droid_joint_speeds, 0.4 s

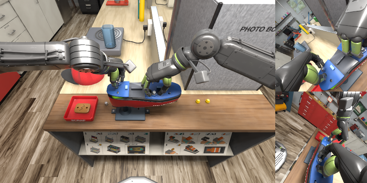R joints 80 44 -74 111 100 -65 -22, 415 -64 1005, 0 3 -100, 9 100 3, 23, tips 14 28 124, 24 66 125, 6 66 125, -10 41 62, -22 40 56. L joints 100 39 -98 120 60 -70 73, 466 76 1006, 2 -1 -100, -96 26 -2, 24, tips 15 -27 124, 24 -66 125, 6 -66 125, -10 -40 66, -21 -39 59. Torso joints 423. Base. Head 0 50. Camera 99 0 1387, 64 0 -77, 0 -100 0

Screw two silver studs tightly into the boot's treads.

[-0.10, -0.44, 0.20, -0.67, 0.51, -0.84, -1.46, 0.75, 0.000, 0.000, 0.000, 0.000, 0.000, 0.000, 0.000, 0.000, 0.000, 0.000, -0.005, 0.003, 0.000, 0.000, 0.003, -0.03, -0.50, 0.04, -0.19, 0.05, -1.00, 1.33, 0.75, 0.000, 0.000, 0.000, 0.000, 0.000, 0.000, 0.000, 0.000, 0.000, 0.000, 0.000, 0.000, 0.000, 0.000, 0.000, -0.001, 0.000, 0.000, 0.000, 0.00, 0.00]
